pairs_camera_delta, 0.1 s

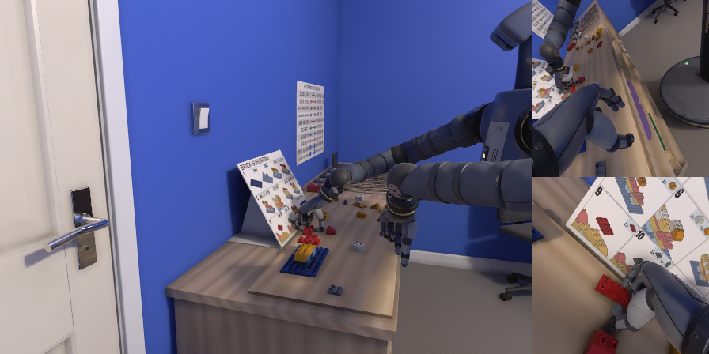R 151 196 1312, 1 98 19, -98 -3 21, 20, tips 16 22 106, 17 71 107, 6 43 74, -10 40 66, -22 39 59. L 320 181 866, 1 98 18, -26 18 -95, 51, tips 15 -14 124, 23 -80 126, 6 -80 126, -10 -40 66, -22 -40 59. Base. Camera 440, -1 -98 -18

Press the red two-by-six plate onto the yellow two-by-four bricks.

R: position x=+0 y=+0 z=+0 grip=-3 thumb thumb_x=+0 thumb_y=+1 thumb_z=+0 index index_x=+1 index_y=-4 index_z=+0 middle middle_x=+0 middle_y=+0 middle_z=+0 ring ring_x=+0 ring_y=+0 ring_z=+0 little little_x=+1 little_y=+0 little_z=+0 | L: position x=+0 y=+0 z=+0 grip=-1 thumb thumb_x=+0 thumb_y=-1 thumb_z=+0 index index_x=+0 index_y=+1 index_z=+0 middle middle_x=+0 middle_y=+0 middle_z=+0 ring ring_x=+0 ring_y=+0 ring_z=+0 little little_x=+0 little_y=+0 little_z=+0 | base forward=+0 left=+0 turn_left=+0.0
